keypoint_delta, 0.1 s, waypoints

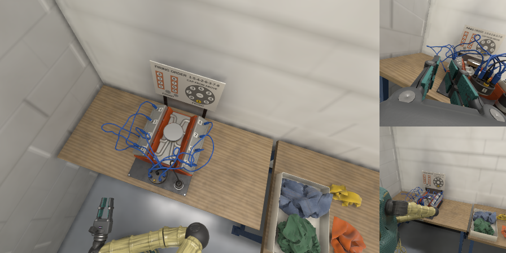R -367 1082 32, 2 -1 100, 100 0 -2, 24. Base. Camera 1303, 6 91 40, 100 -6 0

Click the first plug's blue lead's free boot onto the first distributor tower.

R500503506498500499498501500 B500500500
